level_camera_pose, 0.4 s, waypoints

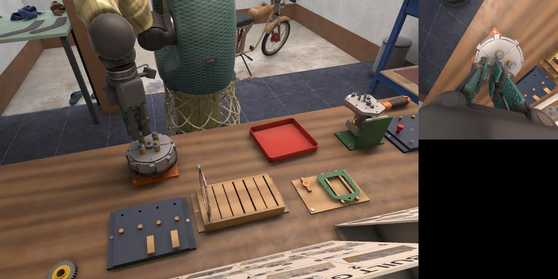R -196 408 526, 1 100 0, 58 0 -82, 15. Base. Camera 529, -3 65 76, 100 4 0
R451602381501600500558500418015 B500500500

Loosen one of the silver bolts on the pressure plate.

R451604381501600500482500402015
